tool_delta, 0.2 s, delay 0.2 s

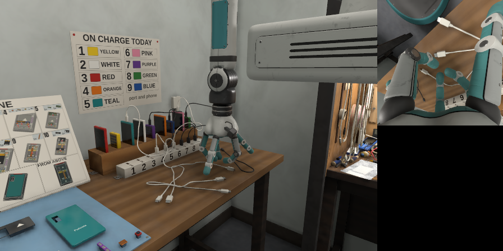R 98 291 740, 0 100 0, -71 0 71, 19, tips 0 -18 132, 109 -36 132, 10 14 132, -10 14 132, -113 -36 129. Base. Camera 354, 0 23 97, 100 1 0

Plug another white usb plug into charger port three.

R501501490500499445501t500500500i503499497m500500500r500501500l500500500 B500500500
